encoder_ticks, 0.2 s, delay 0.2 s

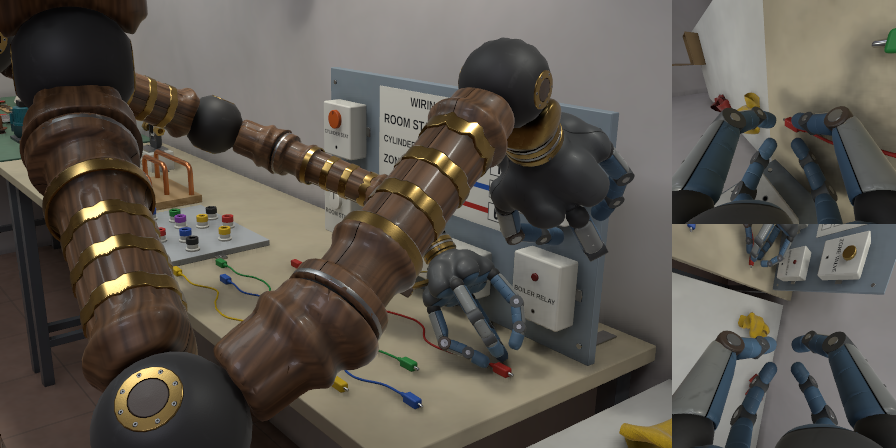R joints 107 61 -72 130 79 -72 42, 568 -521 345, 72 24 -66, 66 -53 53, 37, tips 0 -28 179, 28 0 178, 0 28 178, -28 0 178. L joints 10 66 -98 68 107 -35 -5, 709 -277 40, 0 -75 -66, -71 46 -53, 37, tips 0 28 178, 29 0 179, 0 -29 179, -28 0 179. Torso joints 408. Base. Camera -176 -1100 632, 54 78 -30, 82 -57 -1
3264,2741,1226,3522,2949,1230,2523,37,0,-28,179,28,0,178,0,28,178,-28,0,178,2163,2803,934,2826,3270,1655,1986,37,0,28,178,29,0,179,0,-29,179,-28,0,179,408,0,0,2048

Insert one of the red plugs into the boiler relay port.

3265,2740,1225,3522,2949,1230,2523,37,0,-28,179,29,0,179,0,29,179,-29,0,179,2143,2792,941,2803,3266,1661,1980,30,0,24,178,24,0,179,0,-24,179,-23,0,179,408,0,0,2048
